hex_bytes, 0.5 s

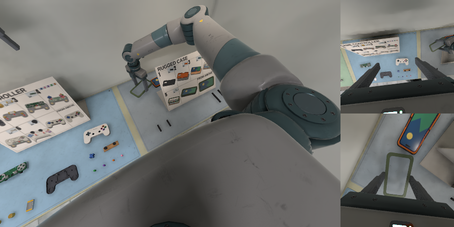R -206 643 539, -1 100 0, 83 1 -56, 87. L -575 235 334, 0 100 0, 85 0 52, 128. Base. Head -32 63. Camera 703, 0 89 45, 100 0 0

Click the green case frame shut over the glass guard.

AB27978187E77FCA5164E7FF8007FF800800800000800800800800800
